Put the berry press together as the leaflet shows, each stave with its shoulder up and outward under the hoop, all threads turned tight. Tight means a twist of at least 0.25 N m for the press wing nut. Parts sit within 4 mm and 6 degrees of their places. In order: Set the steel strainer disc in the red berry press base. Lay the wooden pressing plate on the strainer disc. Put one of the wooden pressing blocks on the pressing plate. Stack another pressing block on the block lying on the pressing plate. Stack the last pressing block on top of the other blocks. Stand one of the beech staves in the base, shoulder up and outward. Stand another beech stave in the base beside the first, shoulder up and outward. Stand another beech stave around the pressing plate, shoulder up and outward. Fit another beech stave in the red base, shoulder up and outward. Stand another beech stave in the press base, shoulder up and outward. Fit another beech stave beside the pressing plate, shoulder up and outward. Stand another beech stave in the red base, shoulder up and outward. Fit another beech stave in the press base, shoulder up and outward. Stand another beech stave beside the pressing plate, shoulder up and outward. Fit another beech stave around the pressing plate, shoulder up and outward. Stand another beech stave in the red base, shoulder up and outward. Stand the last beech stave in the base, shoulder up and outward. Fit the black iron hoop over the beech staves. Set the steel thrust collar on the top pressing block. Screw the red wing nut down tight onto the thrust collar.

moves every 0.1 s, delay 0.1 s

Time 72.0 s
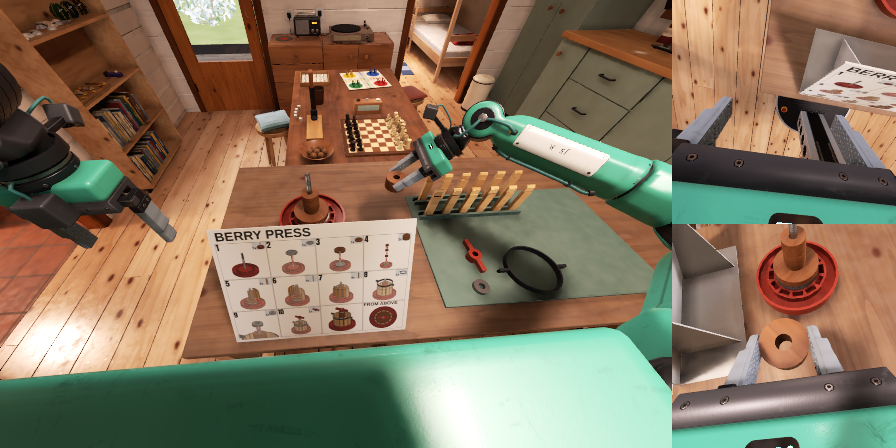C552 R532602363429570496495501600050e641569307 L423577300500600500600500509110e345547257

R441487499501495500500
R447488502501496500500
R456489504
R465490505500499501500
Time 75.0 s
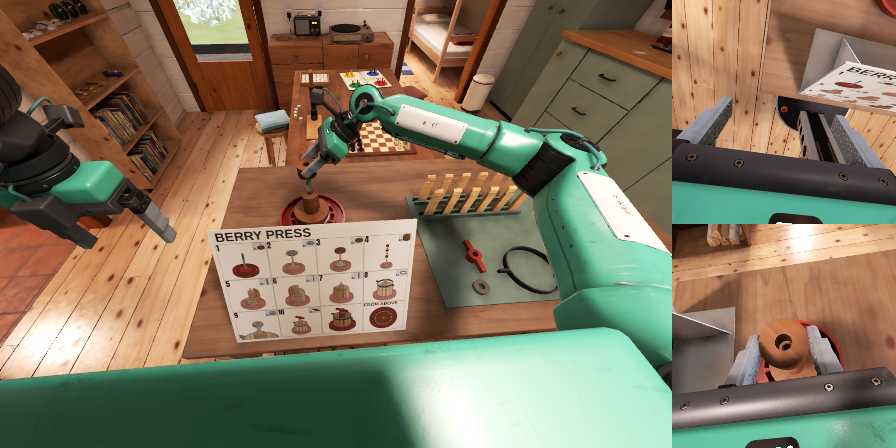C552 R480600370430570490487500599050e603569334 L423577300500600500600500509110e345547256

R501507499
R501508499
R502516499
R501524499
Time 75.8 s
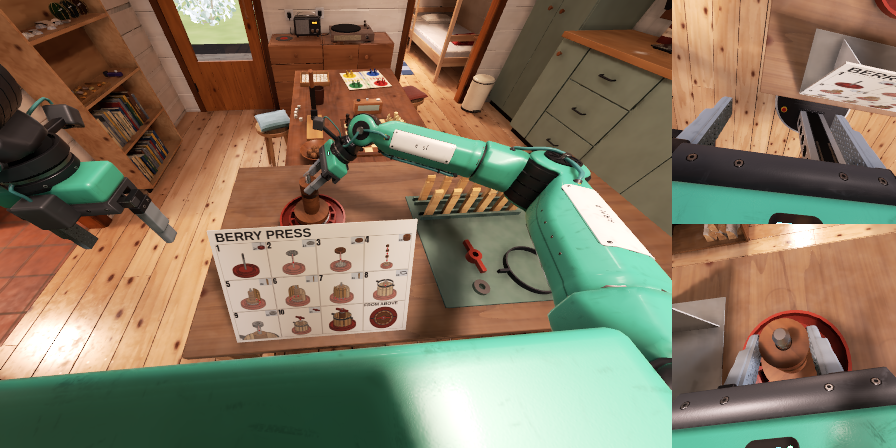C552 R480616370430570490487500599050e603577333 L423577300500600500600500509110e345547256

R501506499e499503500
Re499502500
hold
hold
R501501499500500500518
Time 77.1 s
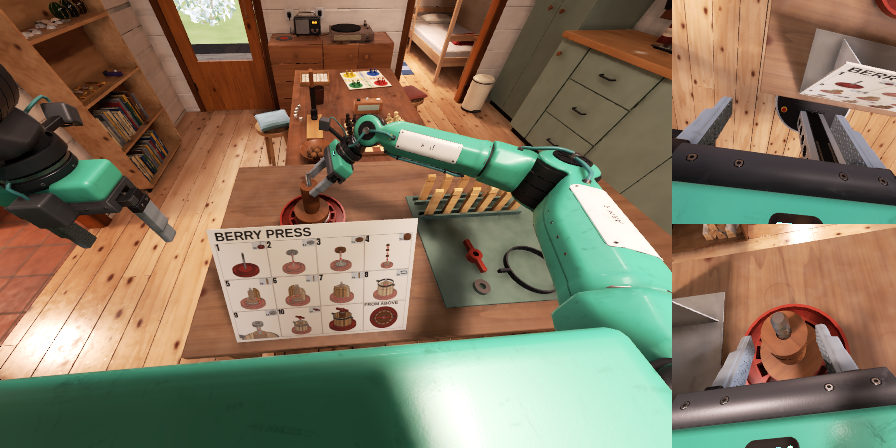C552 R487612371430571491487500599068e610574330 L423577300500600500600500509110e345547256

R557486504501500494500
R563492505501501492464
R565498504501501491500e532487480
R566501504501501490500e529488480
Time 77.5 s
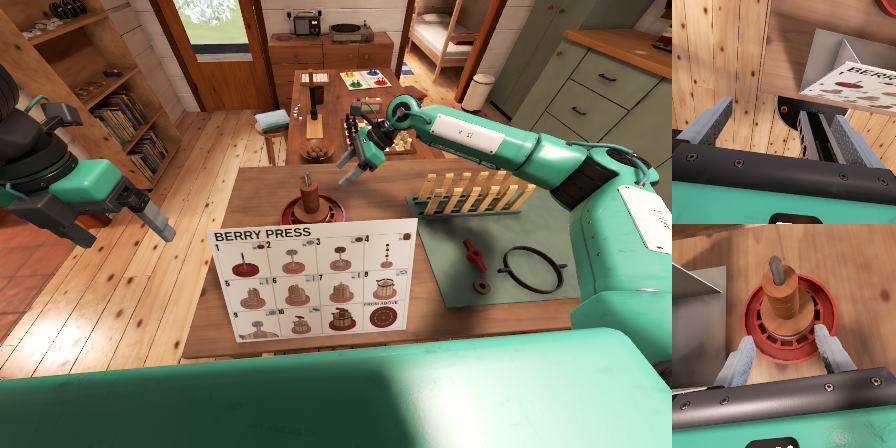C552 R511607374436577492488500599045e624568322 L423577300500600500600500509110e345547256

R566504504501501489500e527490479
R565506504501501489500e524492480
R565507504501501490500e523494479
R564509504500501490500e520495481
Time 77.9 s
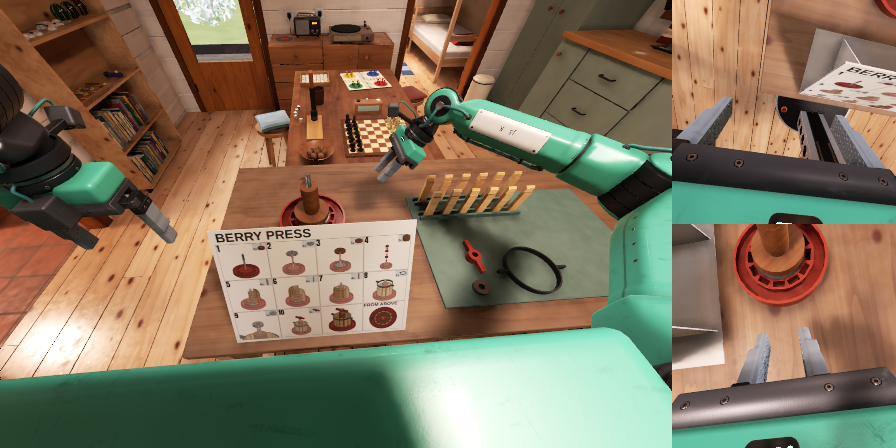C552 R535609376447585495489500599032e633566315 L423578300500600500600500509110e345547256

R564509505500501490500e519494480
R561510504501501490500
R555509503501501491500
R547510502500501493500
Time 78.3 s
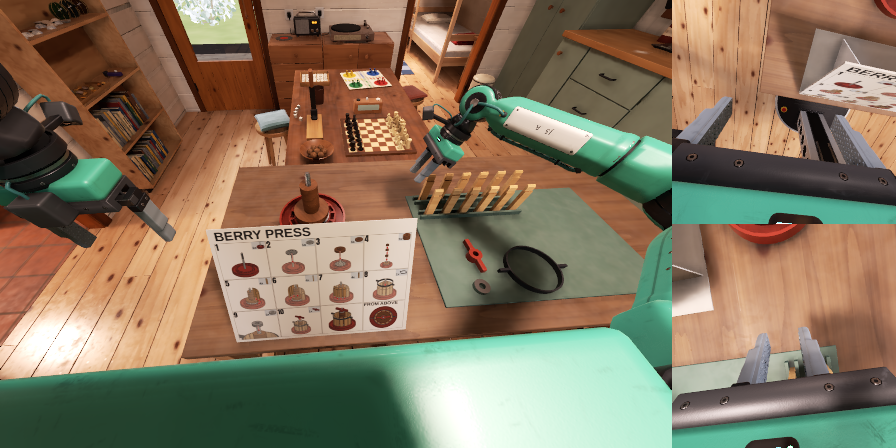C552 R564613379460592497491500600032e643563304 L423577300500600500600500509110e345547257

R538508503500501495500
R529507502
R521505501
R513503500
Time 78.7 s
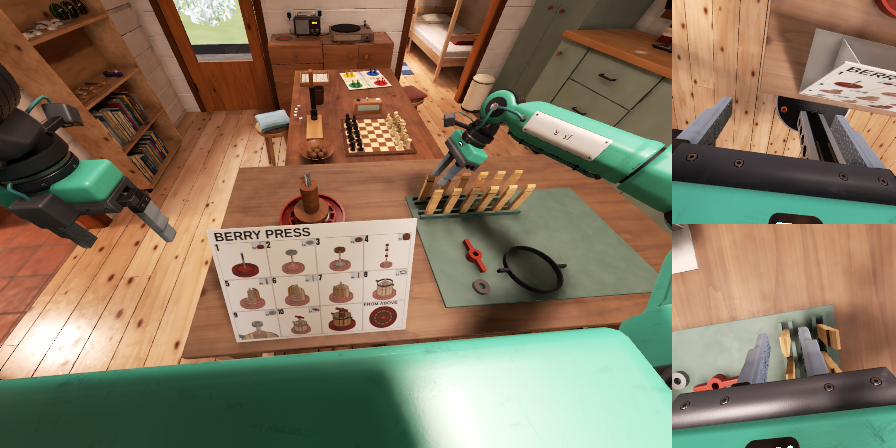C552 R579617380465594497492500600032e646564300 L423577300500600500600500509110e345547257

hold
R501499499
R500499499
hold
hold
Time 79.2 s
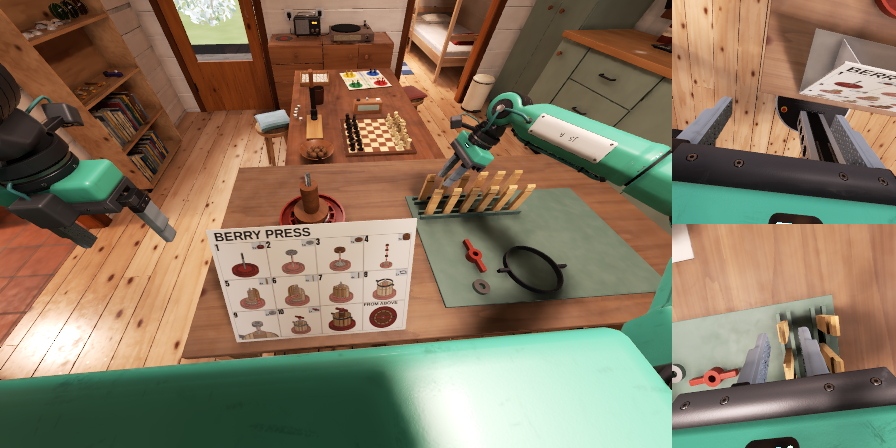C552 R582617380466594497492500600032e646564300 L423577300500600500600500509110e345547257

hold
R499499499
hold
R499499499
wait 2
R500506497
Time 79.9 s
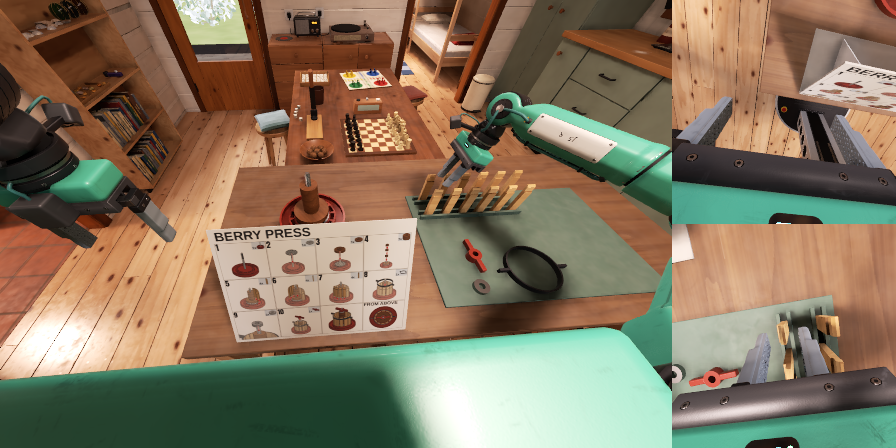C552 R581617380466594497492500600032e646564300 L423577300500600500600500509110e345547257

R500513496501500499494
R501518496
R501518498500500500496
R501516498
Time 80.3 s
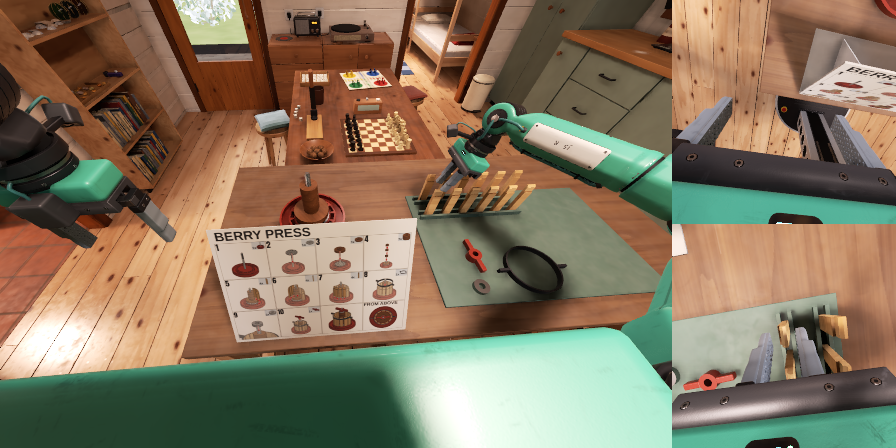C552 R582624380466594497492500600022e647566299 L423577300500600500600500509110e345547257

R500513499
R500508499
R500504499500500500478
hold
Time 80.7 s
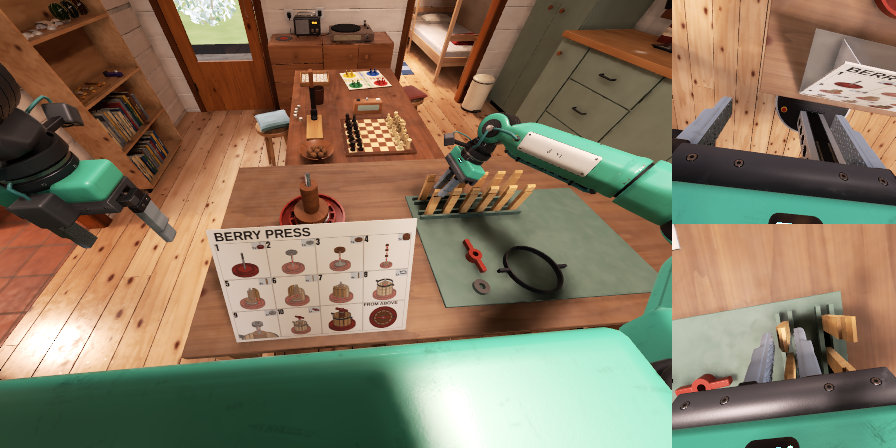C552 R582629379466594497492500600007e647568299 L423577300500600500600500509110e345547257

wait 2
R500498499
R500488499e500492501
R499476499e500490501
R496461499501497500500e498489504
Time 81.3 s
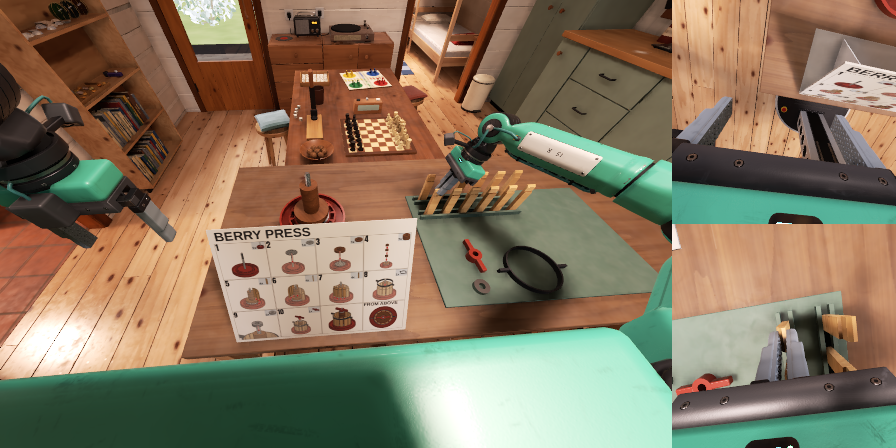C552 R582625379466594497492500600007e647565299 L423577300500600500600500509110e345547257

R492453498501492500500e495487508
R479450497500482500500e488485517
R465454495499472500500
R451466494500467500500
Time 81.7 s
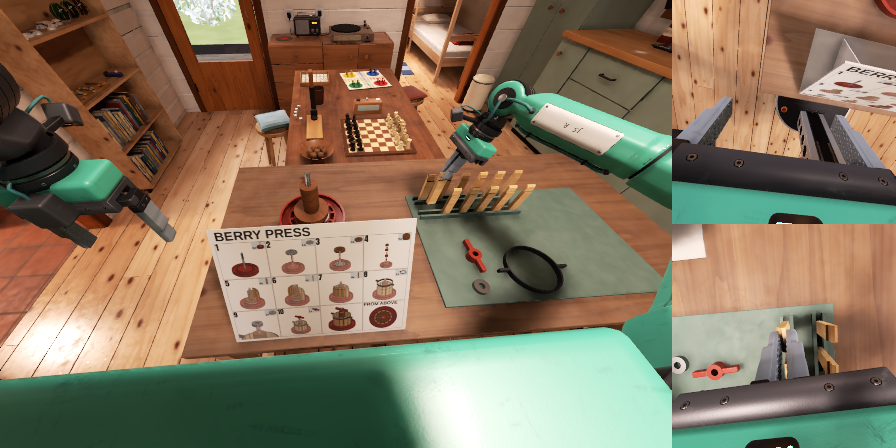C552 R575607379467594492474499597007e642559306 L423577300500600500600500509110e344547257

R443479492500466500500
R438492490500466500500
R436499490500466500500e454499539
R435507490500467500500e450500537
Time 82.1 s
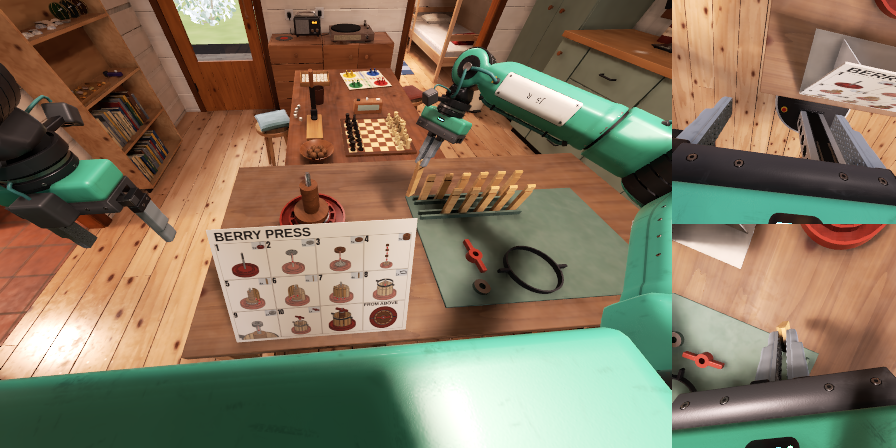C552 R555599376474594478435500576007e631558317 L423577300500600500600500509110e345547257

R435512491500468500500e446504535
R437516491500470500500e443507532
R439517492500471501500e442506528
R445519493500475501500
